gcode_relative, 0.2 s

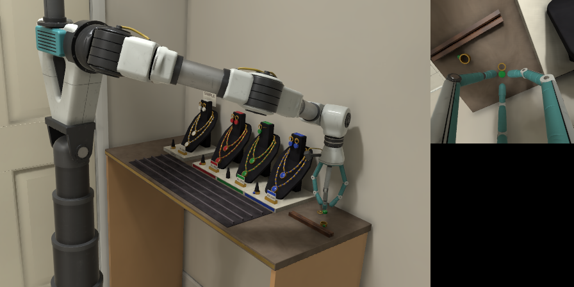R 648 -479 31, 0 0 -100, 90 44 0, 26, tips 0 -20 200, 16 10 200, -16 10 200. Base. Camera -651 -1277 722, 66 68 -32, 72 -69 4

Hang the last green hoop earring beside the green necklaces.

G91 G1 X0.0 Y0.1 Z-12.5 A0.1 B0.0 C0.5 S26.5
